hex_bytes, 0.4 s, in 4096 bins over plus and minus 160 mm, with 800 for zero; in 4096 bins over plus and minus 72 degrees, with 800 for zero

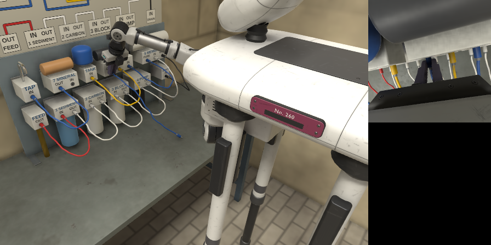R -320 517 1197, -31 91 28, 68 0 73, 12. Base. Camera 855, 2 55 83, 100 -3 0

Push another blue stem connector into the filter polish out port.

7FB7FB8047FE7FB7FBBE5800800800
